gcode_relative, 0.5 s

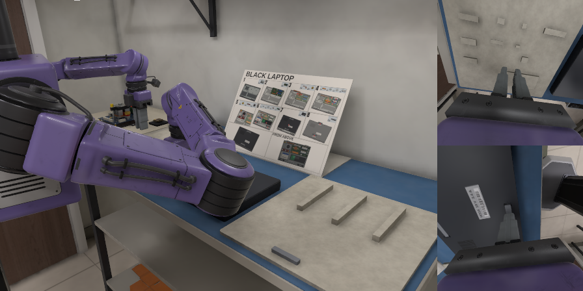R 398 16 53, 0 0 -100, -96 -26 0, 0. L 392 376 115, 0 0 -100, 26 -97 -1, 16. Base. Camera 94 -742 445, 44 83 -35, 87 -48 -4

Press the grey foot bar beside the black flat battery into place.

T1 G91 G1 X0.0 Y0.0 Z-10.3
